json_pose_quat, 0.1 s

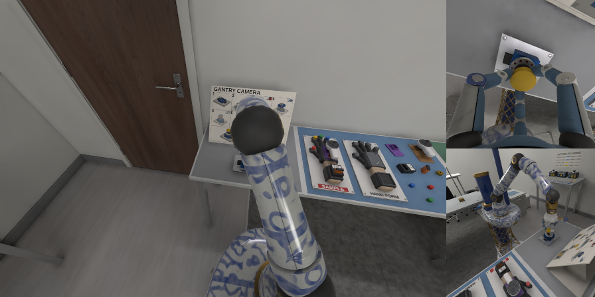R 542 130 87, 1 0 -100, -18 -98 0, 36, tips 0 -23 145, 27 14 146, -23 12 145. Base. Camera 16 163 727, 65 10 -76, 15 -99 0
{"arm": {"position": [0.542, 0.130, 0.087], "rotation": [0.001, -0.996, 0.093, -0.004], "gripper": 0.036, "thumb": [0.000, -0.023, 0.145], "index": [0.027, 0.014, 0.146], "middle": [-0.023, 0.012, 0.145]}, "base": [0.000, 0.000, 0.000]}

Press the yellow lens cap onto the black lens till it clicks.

{"arm": {"position": [0.541, 0.129, 0.089], "rotation": [0.000, -0.996, 0.093, -0.001], "gripper": 0.021, "thumb": [0.000, 0.002, 0.132], "index": [-0.008, -0.005, 0.125], "middle": [0.008, -0.005, 0.126]}}
